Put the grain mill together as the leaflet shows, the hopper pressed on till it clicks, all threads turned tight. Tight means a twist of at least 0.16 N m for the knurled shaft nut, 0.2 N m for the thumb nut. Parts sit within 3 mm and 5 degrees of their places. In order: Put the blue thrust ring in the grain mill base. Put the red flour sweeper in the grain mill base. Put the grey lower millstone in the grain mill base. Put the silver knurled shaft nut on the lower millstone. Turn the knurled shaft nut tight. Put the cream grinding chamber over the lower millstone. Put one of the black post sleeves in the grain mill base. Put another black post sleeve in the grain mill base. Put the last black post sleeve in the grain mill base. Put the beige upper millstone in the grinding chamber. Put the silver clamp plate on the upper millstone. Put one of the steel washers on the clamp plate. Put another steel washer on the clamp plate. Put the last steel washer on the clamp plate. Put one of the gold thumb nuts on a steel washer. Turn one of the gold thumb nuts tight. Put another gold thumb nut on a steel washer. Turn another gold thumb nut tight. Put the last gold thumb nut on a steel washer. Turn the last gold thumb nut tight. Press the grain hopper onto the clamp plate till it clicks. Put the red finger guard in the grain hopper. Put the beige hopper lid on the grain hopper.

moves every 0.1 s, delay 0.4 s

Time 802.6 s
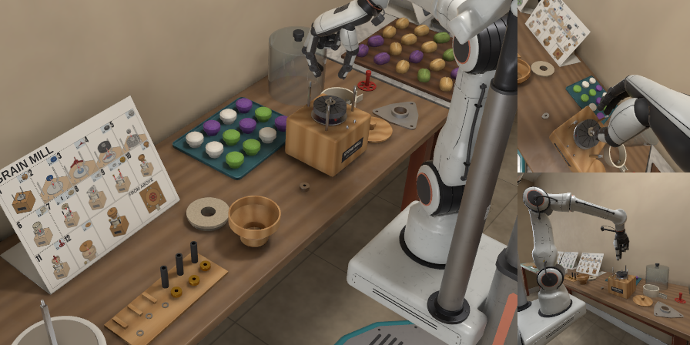C539 R548747655500600498407501537039t521535677i533595678m509596678r486557594l470555585e608670550

R495505485500518500500t500499500
R494505485500518500500t500499501
R494505486501518500500
R494505486501518500500
R494505486500518500500
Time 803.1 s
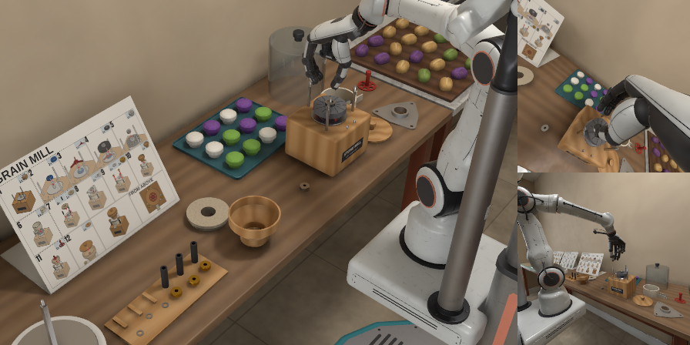C539 R545750647500600499425501567033t521539676i533593678m509593677r486557594l470555584e615672537

R494506486499518500500
R494506486499518500500
R494506486500518499500
R494506487500518499500
R494506487499518499500
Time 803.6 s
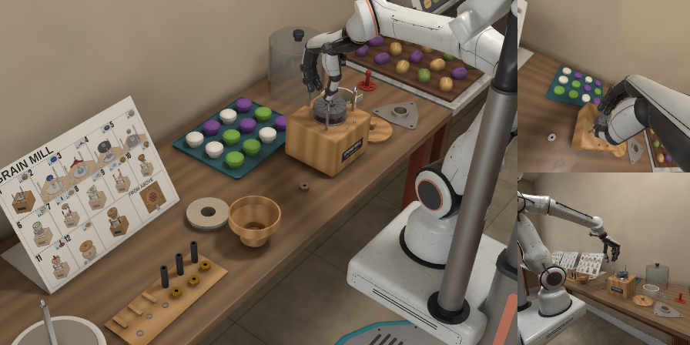C539 R542754640500600499452501588034t521539677i533594678m509594678r486557594l470556585e625675533

R494506487499518499500
R494506486499518499500
R494507486499519500500
R495508488499518499500
R495510488499518499500
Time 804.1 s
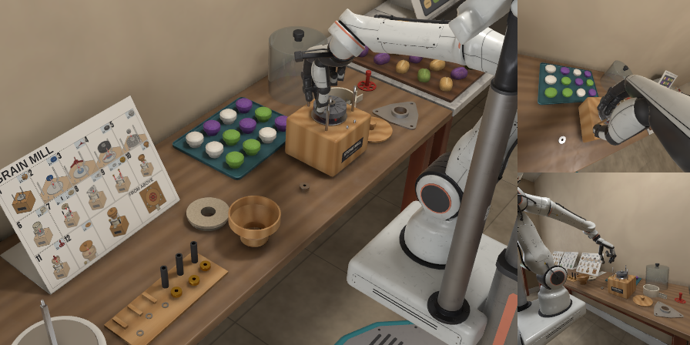C539 R538757633500600500485500599034t521539677i533594678m509594678r486557594l470556585e629675539

R495511489499518499500
R496512490498518499500
R497515491498517499500
R497523491498511499500
R497531491499505500500
